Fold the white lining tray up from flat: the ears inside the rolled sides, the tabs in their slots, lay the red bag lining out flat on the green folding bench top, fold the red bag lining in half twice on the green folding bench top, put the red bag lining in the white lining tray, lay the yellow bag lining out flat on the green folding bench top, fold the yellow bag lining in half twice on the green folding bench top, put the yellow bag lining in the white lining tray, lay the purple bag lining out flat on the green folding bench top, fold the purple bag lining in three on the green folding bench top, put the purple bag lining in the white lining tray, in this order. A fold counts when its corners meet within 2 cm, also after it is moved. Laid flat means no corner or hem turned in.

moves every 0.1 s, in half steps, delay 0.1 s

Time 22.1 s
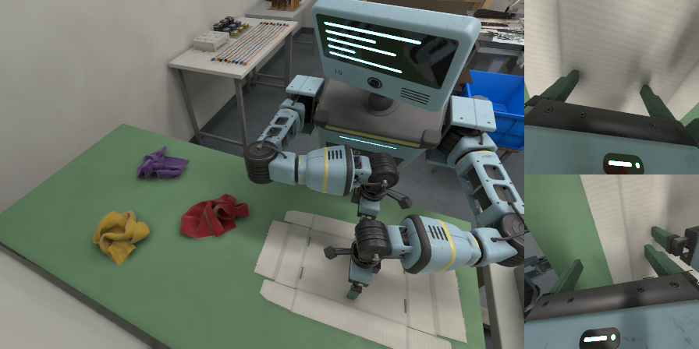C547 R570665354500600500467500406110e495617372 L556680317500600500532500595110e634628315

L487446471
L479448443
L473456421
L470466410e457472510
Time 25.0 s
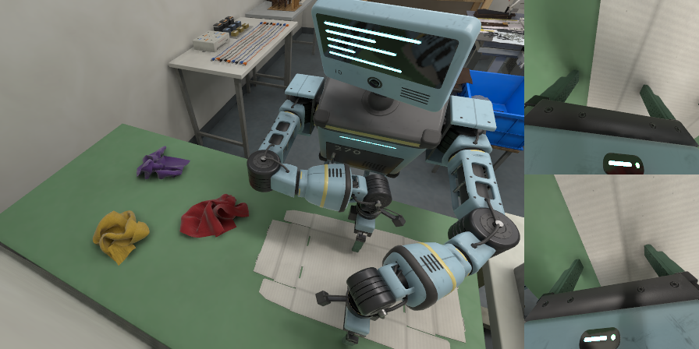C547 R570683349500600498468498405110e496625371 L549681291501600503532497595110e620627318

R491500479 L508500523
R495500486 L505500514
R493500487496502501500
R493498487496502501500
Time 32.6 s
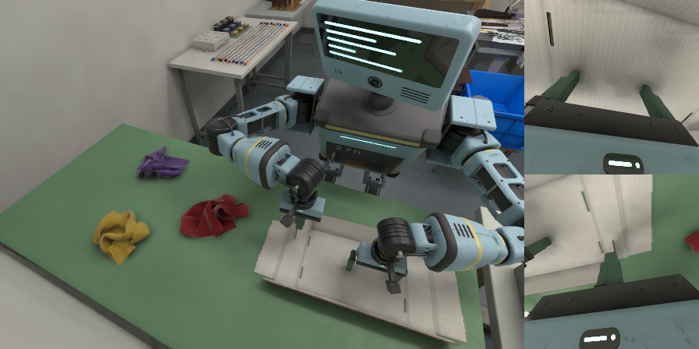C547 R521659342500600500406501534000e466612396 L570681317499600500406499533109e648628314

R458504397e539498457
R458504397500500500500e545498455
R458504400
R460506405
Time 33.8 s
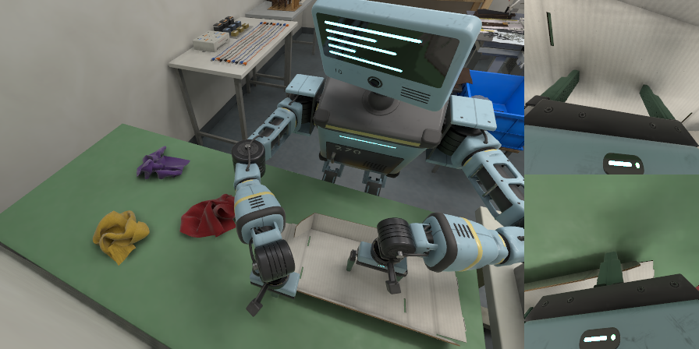C547 R502676304500600500406500534000e484620378 L570681317499600500406499533109e648628314

R546492561
R569492547
R580492526
R583496507e530494474
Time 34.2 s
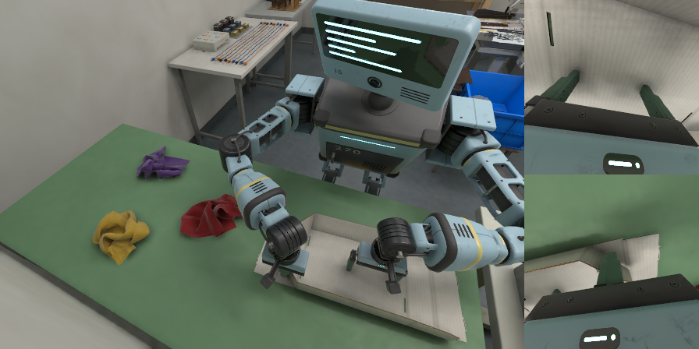C547 R511675316500600499406500534000e475620385 L570681317499600500406499533109e648628314

R574500491e541494467
R553500483e538494470
R522492485
R482474504
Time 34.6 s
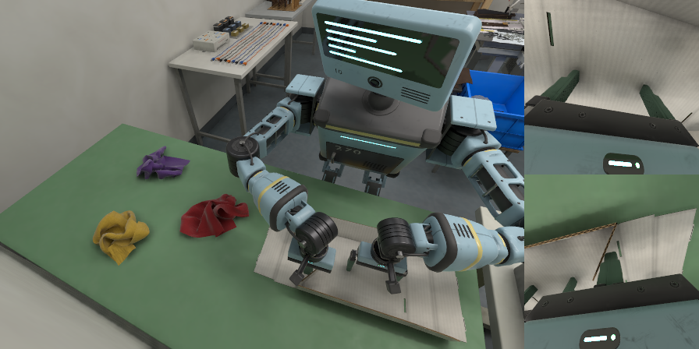C547 R526674316500600500406500534000e482619379 L570681317499600500406499533109e648628314

R450454517
R433442516
R430442516
R427454530e455472545
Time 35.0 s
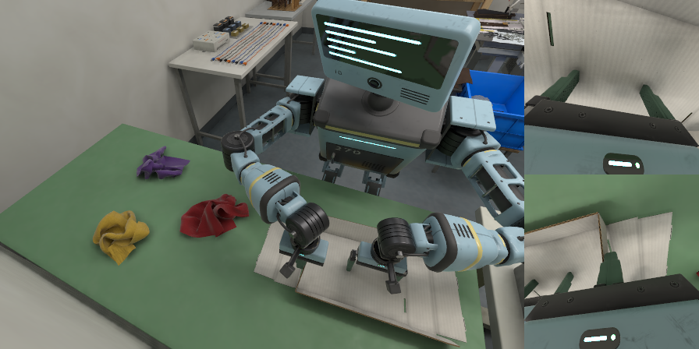C547 R517663319500600499406500534000e475614385 L570681317499600500406499533109e648628314

R426472550
R427492566
R430512574
R431532576
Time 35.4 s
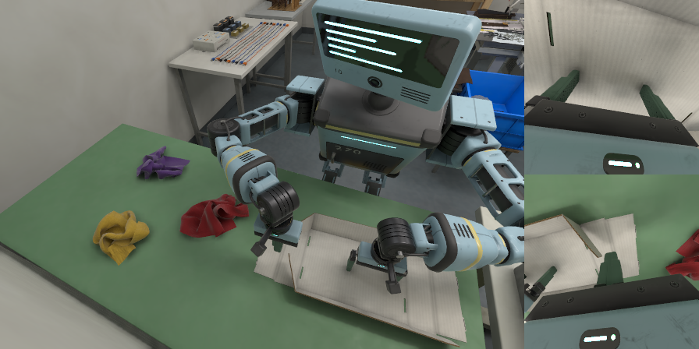C547 R501658331500600499406500534000e462613400 L570681317499600500406499533109e648628314

R440548568
R453566552
R465576536e479526542
R480576516
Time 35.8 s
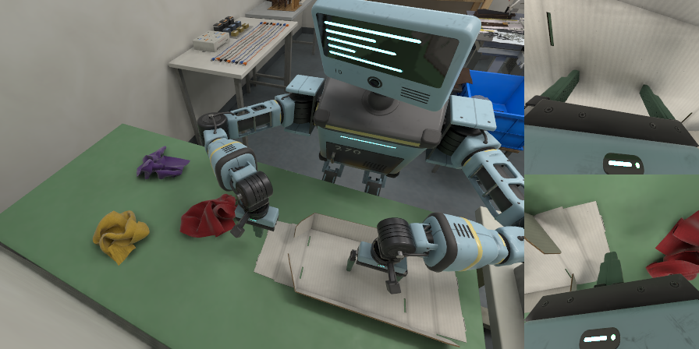C547 R490670344500600500406501533000e454619414 L570681317499600500406499533109e648627314

R493566504
R499552499
R499532499
R500516497
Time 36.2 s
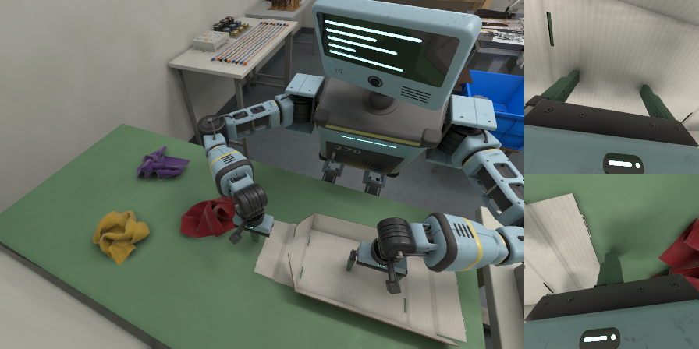C547 R488682346500600500406500534000e454624415 L570681317499600500406499533109e648627314

R500508497
hold
hold
R506504495
R512504492
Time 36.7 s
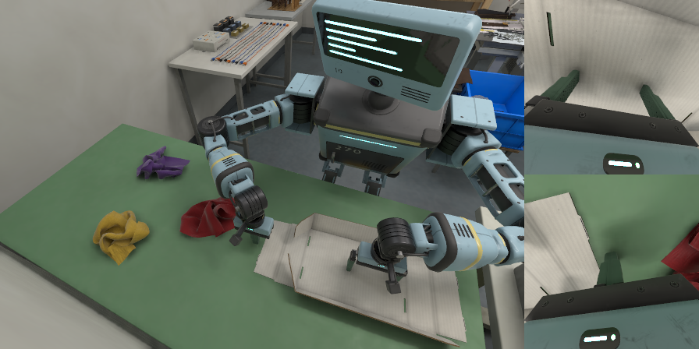C547 R488683346500600500406500534000e454624415 L570681317499600500406499533109e648627314

R520504489
R523504489
R521504491
R517504492
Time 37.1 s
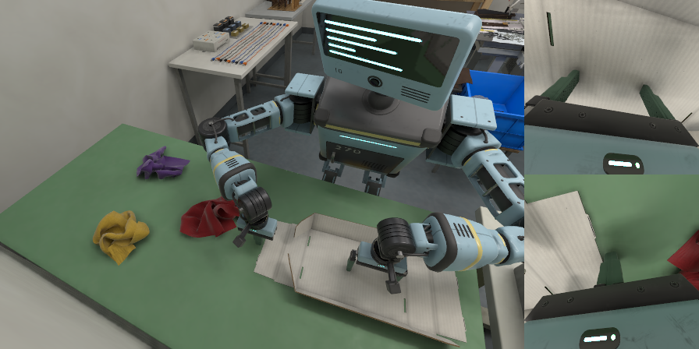C547 R491683345500600500406500534000e455624412 L570681317499600500406499533109e648627314

R510504493
R509504495
R509502495
R509500495499498496500
R509498495497498491500
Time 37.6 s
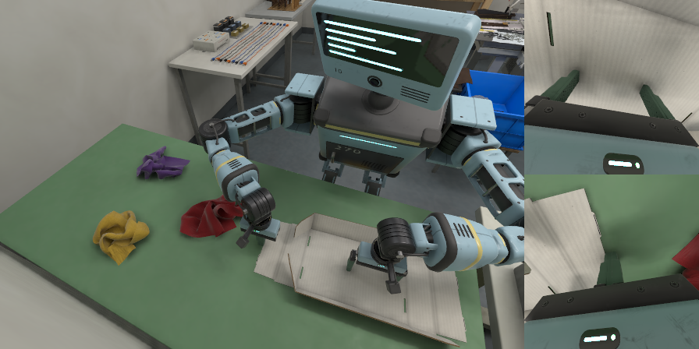C547 R492683344499600500406499534000e455624411 L570681317499600500406499533109e648627314

R509494495496500490500
R509490495496500487500
R510488493495500486500
R510486493493498484500
